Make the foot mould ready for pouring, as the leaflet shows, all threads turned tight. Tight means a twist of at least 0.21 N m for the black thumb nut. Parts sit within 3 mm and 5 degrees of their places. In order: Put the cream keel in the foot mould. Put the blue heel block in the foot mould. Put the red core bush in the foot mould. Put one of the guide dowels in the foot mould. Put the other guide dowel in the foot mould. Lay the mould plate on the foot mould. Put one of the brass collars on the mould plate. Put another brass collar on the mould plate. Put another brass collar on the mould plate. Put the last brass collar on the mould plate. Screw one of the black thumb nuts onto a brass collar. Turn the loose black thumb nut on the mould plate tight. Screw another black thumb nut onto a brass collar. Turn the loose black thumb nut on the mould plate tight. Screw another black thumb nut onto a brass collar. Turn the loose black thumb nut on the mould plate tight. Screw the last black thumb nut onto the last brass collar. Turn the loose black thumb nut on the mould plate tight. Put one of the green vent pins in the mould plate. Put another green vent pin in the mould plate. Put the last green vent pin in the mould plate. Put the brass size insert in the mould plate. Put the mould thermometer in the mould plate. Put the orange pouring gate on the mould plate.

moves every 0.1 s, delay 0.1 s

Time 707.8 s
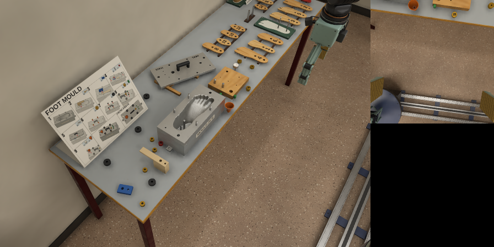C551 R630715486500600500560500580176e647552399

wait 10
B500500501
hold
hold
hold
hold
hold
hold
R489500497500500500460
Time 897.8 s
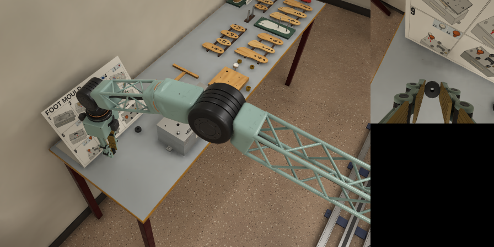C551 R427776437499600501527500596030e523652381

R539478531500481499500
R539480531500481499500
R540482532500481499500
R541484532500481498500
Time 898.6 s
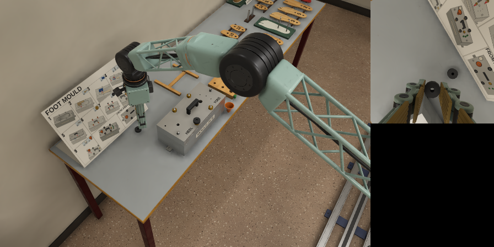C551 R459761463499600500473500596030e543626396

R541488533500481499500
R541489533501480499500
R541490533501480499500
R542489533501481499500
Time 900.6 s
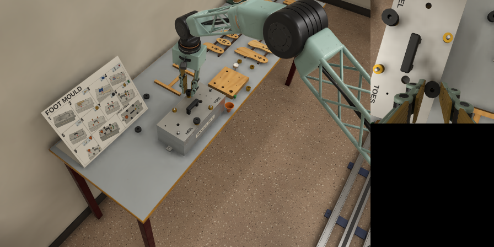C551 R508758503500600500411500546030e571619419

R500504500
hold
R500502500
hold
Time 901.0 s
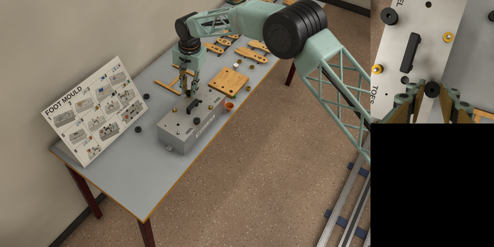C551 R508759503500600500411500546030e571620420

hold
R500502500500516500500
R500502500500532500500
R500502500500541500500
R500502500500543500500
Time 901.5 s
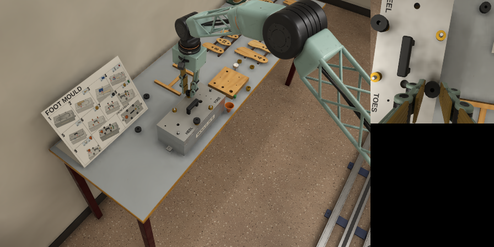C551 R508759503500600500423500563030e571620420

R500502500500544500500
R500502500500544500500
R500502500500544500500
R500502500500544500500
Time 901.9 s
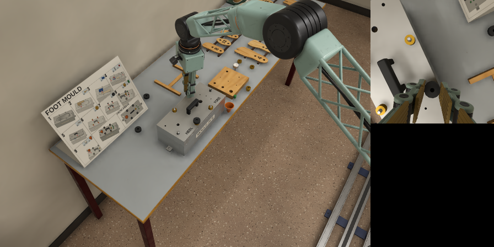C551 R508759503500600500473500596030e571620420

R500502500500544500500
R500502500500544500500
R500502500500544500500
R500502500500544500500
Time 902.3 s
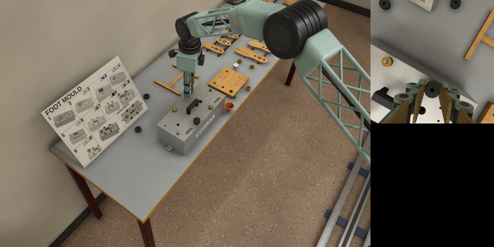C551 R508759503500600500534500594030e571620420

R500502500500544500500
R500502500500544500500
R500502500500544500500
R500502500500544499500
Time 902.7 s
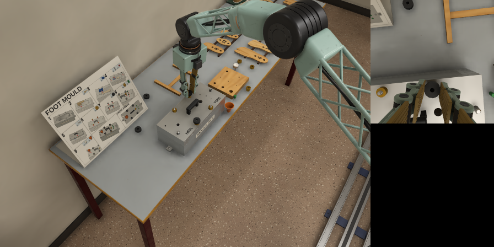C551 R508759503500600500582500557030e571620420

R500502500500544499500
R500502500500544500500
R500502500500544500500
R500502500500544500500
